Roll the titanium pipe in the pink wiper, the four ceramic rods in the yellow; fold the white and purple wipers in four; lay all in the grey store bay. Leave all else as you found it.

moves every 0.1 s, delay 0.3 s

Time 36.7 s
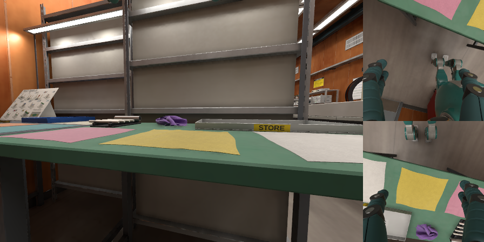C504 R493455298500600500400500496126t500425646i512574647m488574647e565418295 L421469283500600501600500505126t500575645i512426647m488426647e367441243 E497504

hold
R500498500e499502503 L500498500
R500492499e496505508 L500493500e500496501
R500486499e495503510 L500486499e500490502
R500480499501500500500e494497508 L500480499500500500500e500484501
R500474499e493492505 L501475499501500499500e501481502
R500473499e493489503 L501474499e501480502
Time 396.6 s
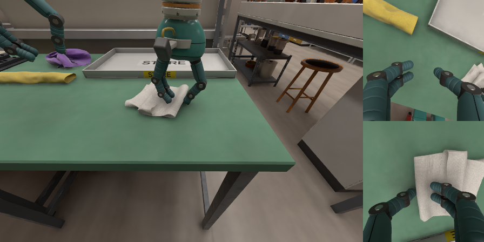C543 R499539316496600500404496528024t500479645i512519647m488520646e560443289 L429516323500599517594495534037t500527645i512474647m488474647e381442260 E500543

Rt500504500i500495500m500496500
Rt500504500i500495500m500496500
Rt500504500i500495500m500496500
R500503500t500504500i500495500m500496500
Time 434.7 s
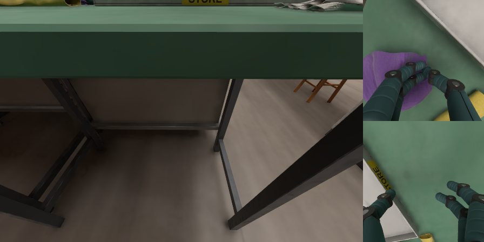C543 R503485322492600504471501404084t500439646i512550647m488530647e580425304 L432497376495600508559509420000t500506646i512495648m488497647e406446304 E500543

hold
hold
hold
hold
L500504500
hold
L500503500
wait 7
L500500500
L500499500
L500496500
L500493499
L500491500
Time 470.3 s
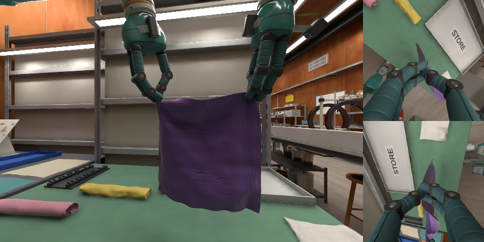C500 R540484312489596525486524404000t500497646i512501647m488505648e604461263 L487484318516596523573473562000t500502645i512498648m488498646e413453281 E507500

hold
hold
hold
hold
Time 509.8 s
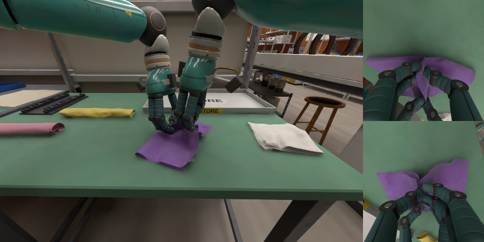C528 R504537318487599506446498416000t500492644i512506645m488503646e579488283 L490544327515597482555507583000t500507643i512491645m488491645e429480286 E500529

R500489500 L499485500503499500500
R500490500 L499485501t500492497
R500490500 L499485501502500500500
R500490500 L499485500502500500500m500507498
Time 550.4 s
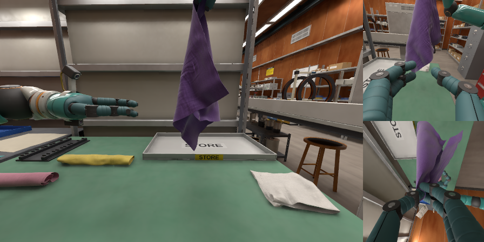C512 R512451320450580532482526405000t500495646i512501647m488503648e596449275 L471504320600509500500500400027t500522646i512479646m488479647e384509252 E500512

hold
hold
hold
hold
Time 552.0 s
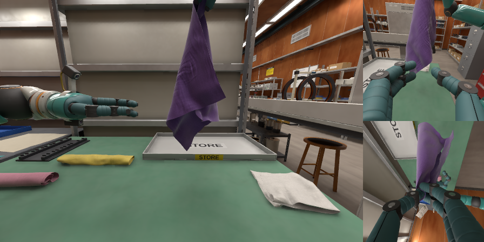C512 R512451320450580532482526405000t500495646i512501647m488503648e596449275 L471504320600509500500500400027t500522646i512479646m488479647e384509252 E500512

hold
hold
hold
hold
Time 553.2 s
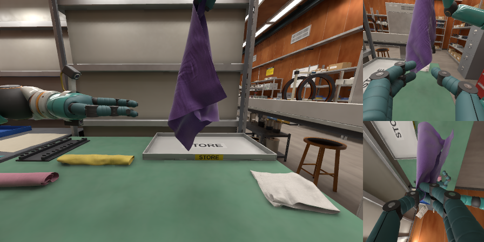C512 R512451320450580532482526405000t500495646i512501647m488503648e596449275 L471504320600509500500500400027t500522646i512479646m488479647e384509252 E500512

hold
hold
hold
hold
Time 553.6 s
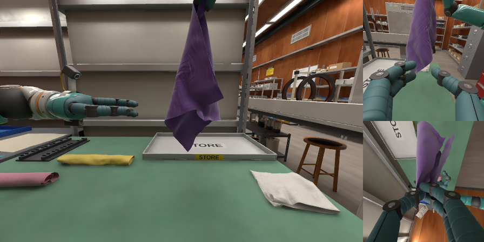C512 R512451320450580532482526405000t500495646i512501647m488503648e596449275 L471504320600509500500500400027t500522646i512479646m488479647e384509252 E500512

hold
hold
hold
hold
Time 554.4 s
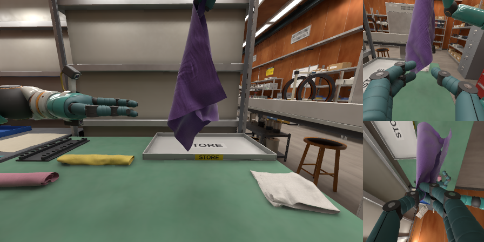C512 R512451320450580532482526405000t500495646i512501647m488503648e596449275 L471504320600509500500500400027t500522646i512479646m488479647e384509252 E500512

hold
hold
hold
hold
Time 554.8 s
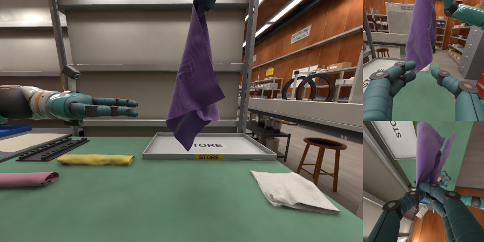C512 R512451320450580532482526405000t500495646i512501647m488503648e596449275 L471504320600509500500500400027t500522646i512479646m488479647e384509252 E500512

hold
hold
hold
hold
hold
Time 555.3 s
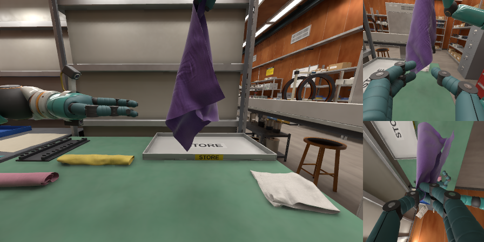C512 R512451320450580532482526405000t500495646i512501647m488503648e596449275 L471504320600509500500500400027t500522646i512479646m488479647e384509252 E500512

hold
R500500500498503500500 L500500499
R500500500495507501500 L500500498500499500500e501505497
R499500500493512501500 L499500498500498500500e501507494
R500500500492515502500 L499500497500497500500e499507493
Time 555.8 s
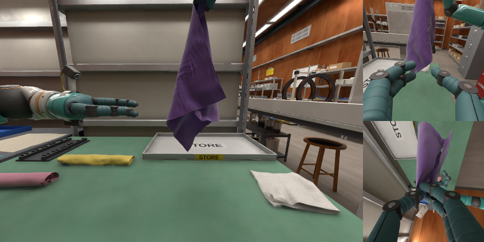C512 R512451320450580532482526405000t500495646i512501647m488503648e596449275 L471504320600509500500500400027t500522646i512479646m488479647e384509252 E500512

R500500500491515502500 L499500497500497500500e499507493
R500500501491515502500 L499501496500497500500e499508493
R499499500491516502500 L499499497500497500500e499506493
R499500500491516502500 L499500497500498500500e499506493
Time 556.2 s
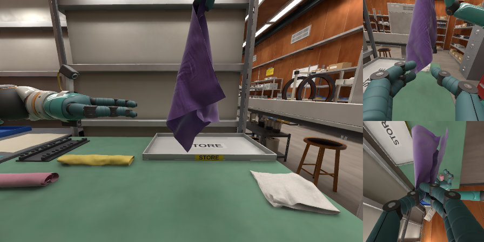C512 R512452320454583532464515408000t500495646i512501647m488503648e594447275 L471504318600509503503500400027t500522646i512479646m488479647e384512249 E500512

R499499500491515502500 L499500497500498500500e498504494
R500500500491515502500 L499501497500497500500
R500500500491516502500e495491499 L499500497500497500500
R500500500491516502500 L499499497500497500500
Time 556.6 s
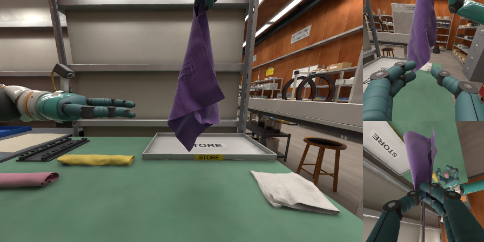C512 R512451320458586531443501418000t500495646i512501647m488503648e592444275 L470504317599509507507500400027t500522646i512479646m488479647e383515246 E500512

R500499500491516502500 L499500497500497500500
R500500501490515502500 L499500497500497500500
R500500501491515502500 L499500497500497500500
R499500500491516501500 L499500497500497500500
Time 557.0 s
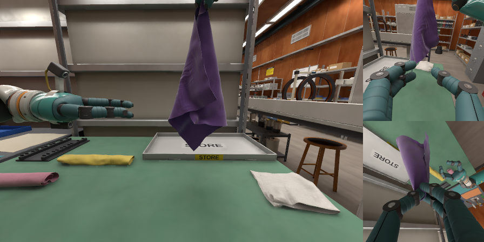C512 R512451320462588528427490432000t500495646i512501647m488503648e590441275 L470504316599509511511500401027t500522646i512479646m488479647e382515244 E500512

R499500499492516501500 L500500497500497500500
R500500500493516502500 L499501497500497500500
R500500500493517501500 L499501497500497500500
R500500500494517501500 L499500497500497500500
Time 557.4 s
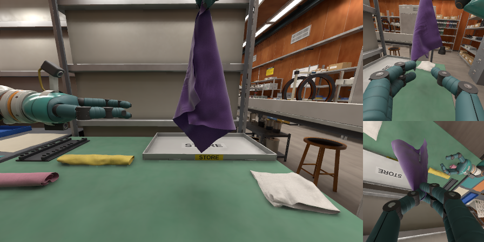C512 R512451320466591524414480454000t500495646i512501647m488503648e587439276 L470504315598509515515500401027t500522646i512479646m488479647e380515241 E500512

R499500500494517501500 L499500497500497500500
R500500501494517501500 L499500497500497500500
R500500501494517501500e495492498 L499500497500497500500
R500500501494517501500 L499500497500498500500
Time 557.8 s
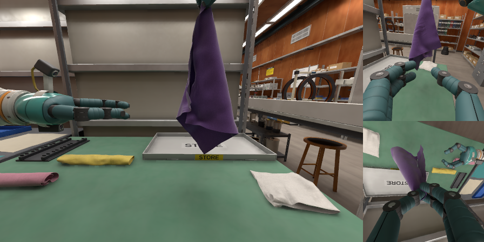C512 R512451320470593523406475479000t500496646i512501647m488503648e585437276 L469504314598509520520500402027t500522646i512479646m488479647e378515238 E500512

R500500500494517501500 L499500497500498500500
R499501500494517500500 L500500497499497500500
R499500501494517501500 L500500497500497500500
R499500501494517501500 L499500497500497500500
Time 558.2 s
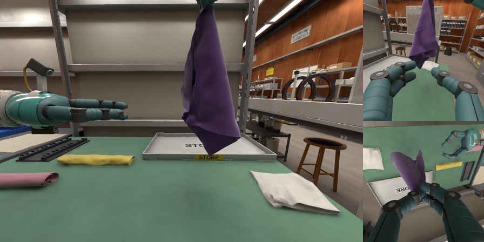C512 R512451320474594522404473507000t500496646i512502647m488502648e583435275 L469504312597509524524500403027t500522646i512479646m488479647e377515235 E500512

R500501501494517501500 L499500497500497500500
R500500501494517501500 L499500497500497500500
R500500501494517501500 L499500497500497500500
R500500501495516500500 L499500497500497500500
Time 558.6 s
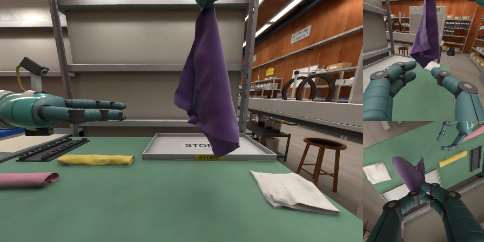C512 R512452320479596519410473534000t500496646i512502647m488502647e580434275 L469505311596509528528500404027t500522646i512479646m488479647e375514233 E500512

R500500500496513500500 L500500497500498500500
R500500500497509500500
L500500499500499500500
R500500500499501500500
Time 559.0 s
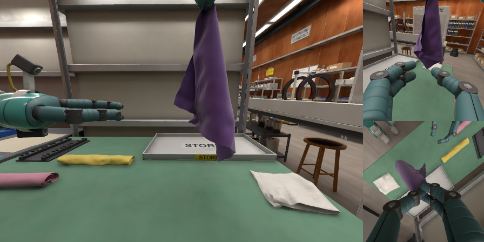C512 R512452321482597515422476558000t500496646i512502647m488502647e577432276 L469504310594509532532500405027t500522646i512479646m488479647e373513230 E500512

R500500500 L500500500
hold
hold
hold
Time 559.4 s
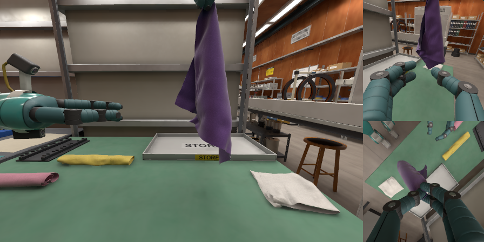C512 R512452320483598514427478565000t500496646i512502647m488502647e576432276 L469504309594509534534500406027t500522646i512479646m488479647e373513229 E500512

hold
hold
hold
hold
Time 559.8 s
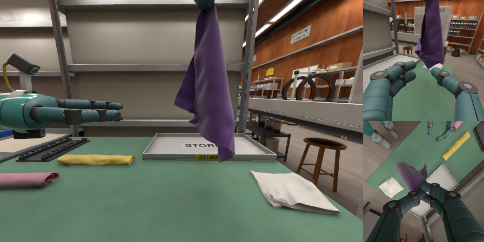C512 R512452321483598514427478565000t500496646i512502647m488502647e576432276 L469504309594509534534500406027t500522646i512479646m488479647e373513229 E500512

hold
hold
hold
hold
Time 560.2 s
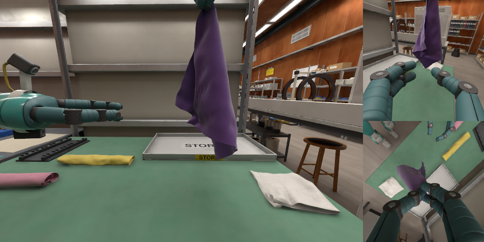C512 R512452321483598514427478565000t500496646i512502647m488502647e576432276 L469504309594509534534500406027t500522646i512479646m488479647e373513229 E500512

hold
hold
hold
hold
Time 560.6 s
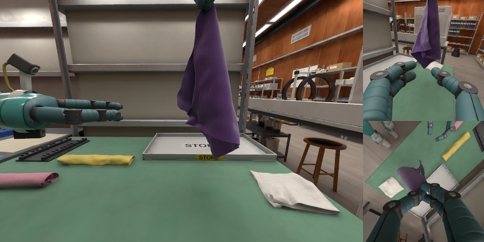C512 R512452321483598514427478565000t500496646i512502647m488502647e576432276 L469504309594509534534500406027t500522646i512479646m488479647e373513229 E500512

hold
hold
hold
hold
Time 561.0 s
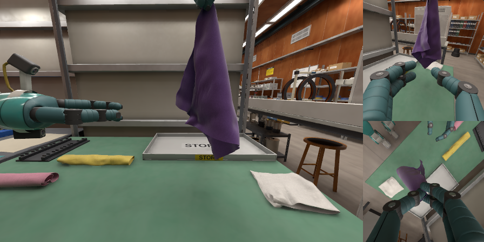C512 R512452321483598514427478565000t500496646i512502647m488502647e576432276 L469504309594509534534500406027t500522646i512479646m488479647e373513229 E500512

hold
hold
hold
hold
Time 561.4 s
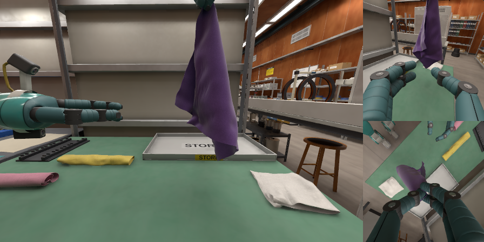C512 R512452321483598514427478565000t500496646i512502647m488502647e576432276 L469504309594509534534500406027t500522646i512479646m488479647e373513229 E500512

hold
hold
hold
L504497501499500501500
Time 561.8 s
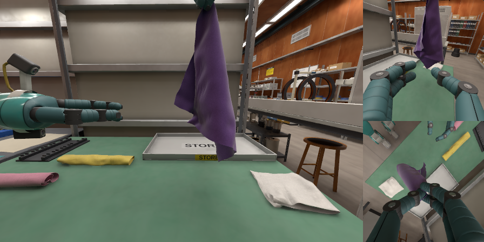C512 R512452321483598514427478565000t500496646i512502647m488502647e576432276 L469504309594509534534500406027t500522646i512479646m488479647e373513229 E500512

L509493502499499503500
L514489504498497504500
L517487505498497505500
L519488505498497505500
L520490505497496506500
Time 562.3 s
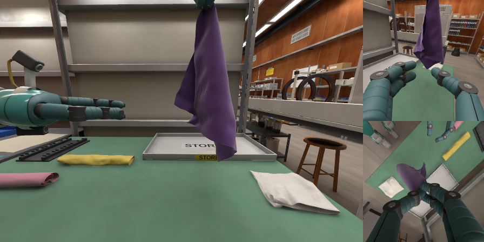C512 R512452321483598514427478565000t500496646i512502647m488502647e576432276 L470503310593511534534500406027t500522646i512479646m488479647e372510231 E500512

L521491506497496506500
L521492507498496506500
L521495508497496506500
L521497508497496506500
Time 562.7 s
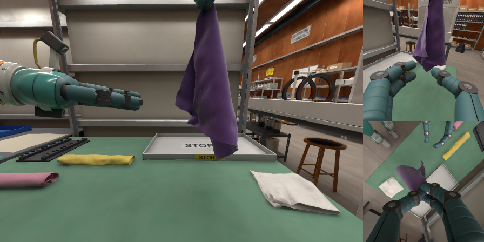C512 R512452321483598514427478565000t500496646i512502647m488502647e576432276 L478499312590519539539499408027t500522646i512479646m488479647e370495241 E500512

L521499509498497504500e514493523
L520502509499498502500e515508520
L519505510
L518505510
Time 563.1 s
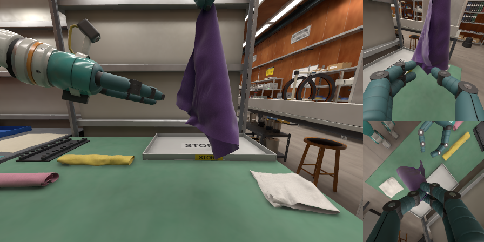C512 R512452321483598514427478565000t500496646i512502647m488502647e576432276 L487496315586528543545500410027t500522646i512479646m488479647e374479252 E500512

L514507507
L510506505
hold
L501501501
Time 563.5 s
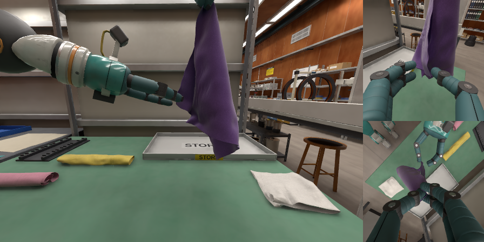C512 R512451320483598514427478565000t500496646i512502647m488502647e576432276 L496497319585529544546500411027t500522646i512479646m488479647e381484260 E500512

hold
hold
hold
Lt500495500i500504500m500505500
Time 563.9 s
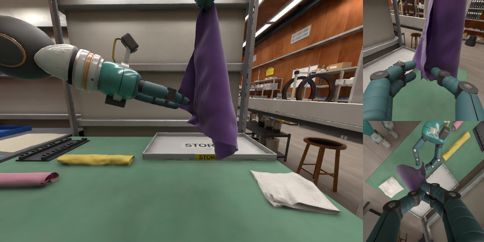C512 R512452320483598514427478565000t500496646i512502647m488502647e576432276 L498499321585529544546500411027t500522646i512479646m488479647e383486262 E500512

hold
Lt500495500i500505500m500505500
Lt500495500i500505500m500505500
Lt500495500i500505500m500505500
Lt500495500i500505500m500505500
Lt500495500i500505500m500505500
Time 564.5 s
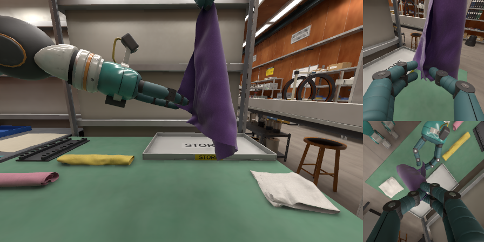C512 R512452321483598514427478565000t500496646i512502647m488502647e576432276 L498499321585529544546500411018t500518645i512482646m488483647e383486262 E500512

Lt500495500i500505500m500505500
Lt500495500i500505500m500505500
Lt500495500i500505500m500505500
Lt500495500i500505500m500506500
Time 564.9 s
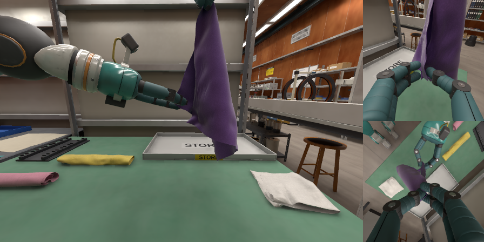C512 R512452321483598514427478565000t500496646i512502647m488502647e576432276 L498499321585529544546500411007t500512645i512488647m488488647e383486262 E500512

Lt500495500i500505500m500506500
Lt500495500i500505500m500506500
Li500506499
Lt500493497i500505498m500506497
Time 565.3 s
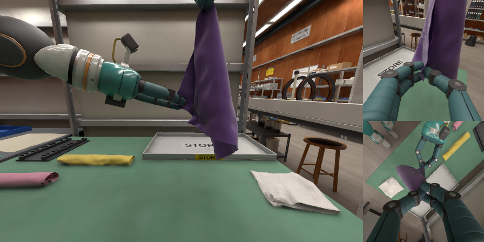C512 R512452321483598514427478565000t500496646i512502647m488502647e576432276 L498499321585529544546500411000t500507646i512493647m488494647e383486262 E500512

Lt500489494i500509496m500510495
Lt500486493i500511495m500512494
hold
hold
hold
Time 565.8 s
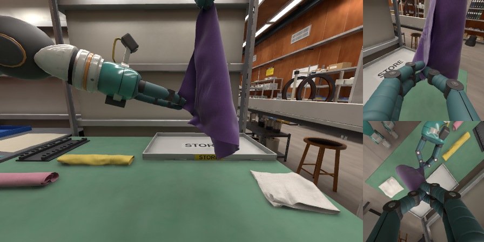C512 R512452321483598514427478565000t500496646i512502647m488502647e576432276 L498499321585529544546500411000t500505647i512495648m488496648e383486262 E500512

hold
hold
hold
hold
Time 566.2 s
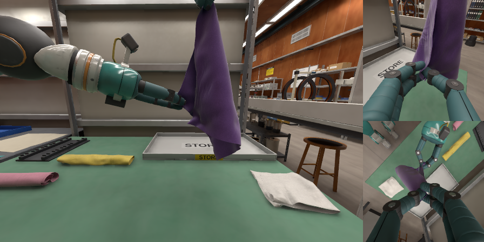C512 R512452321483598514427478565000t500496646i512502647m488502647e576432276 L498499321585529544546500411000t500505646i512495648m488497647e383486262 E500512

hold
R501500499501497500500 L498499499500500502500
R503500499502493499500 L495497499499501504500
R504500498502488498500e505498497 L493495498499502506500
R505501497502485498500e507495495 L492495498499503508500
R506501497503484498500e509494494 L491495497499503508500
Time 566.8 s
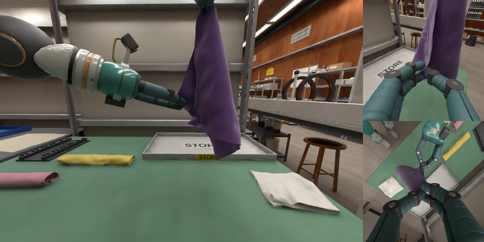C512 R512452320483598514426478563000t500496646i512502647m488502647e576432276 L498499321584530544546501411000t500505646i512495648m488497647e383486262 E500512

R506501497503484498500e508497497 L491494497499503508500e497477499
R505502497503484497500 L491494497498503509500
R505502497503483497500 L492493497498503509500
R506501497503483497500 L492493497499502508500
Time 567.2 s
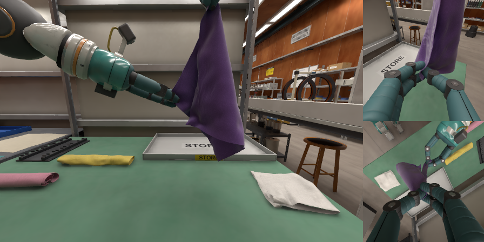C512 R514452319483598514414478546000t500496646i512501647m488502647e579431274 L494497320582539541543504410000t500505646i512495648m488497647e381476261 E500512

R506503497502484497500 L492494497499502508500
R506503497502484498500 L492494496499503509500
R506503498503484498500 L492494497499503509500
R506504498503484497500 L493494498499503508500
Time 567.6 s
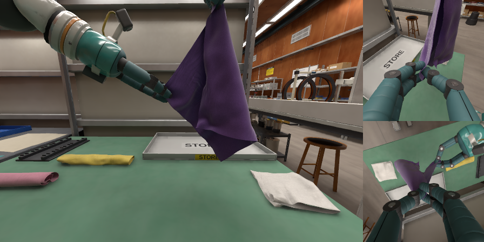C512 R517453318484598514404481521000t500496646i512500647m488502647e582431274 L490495319578551537539507408000t500505646i512495648m488497647e381469261 E500512

R505504497503484497500 L493494497498503508500
R505505496503483497500e508498496 L493494497498503508500
R506506497502483497500e510495493 L494493497499503509500
R505505497502484498500e508498495 L494494497499502509500
